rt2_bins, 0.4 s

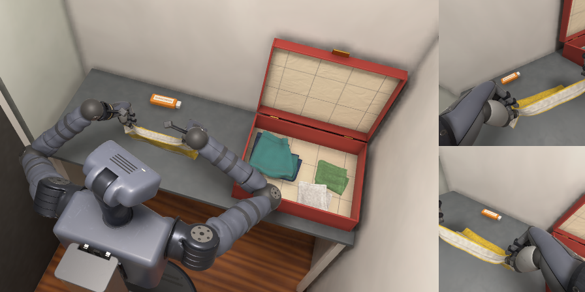R 496 -21 206, -1 31 -95, 100 4 0, 0, tips 14 37 125, 21 52 126, 4 51 125, -12 47 122, -28 49 109. L 488 191 204, 1 -32 -95, -100 -4 1, 0, tips 15 -39 124, 23 -53 126, 2 -51 125, -13 -47 122, -28 -49 109. Base. Camera -316 -332 1484, 54 12 -83, 31 -95 7

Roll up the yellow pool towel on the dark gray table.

0 121 129 170 145 130 126 255 128 128 128 128 128 128 128 128 128 128 128 128 128 128 128 123 129 170 112 127 127 255 128 128 128 128 128 128 128 128 128 128 128 128 128 128 128 128 128 128
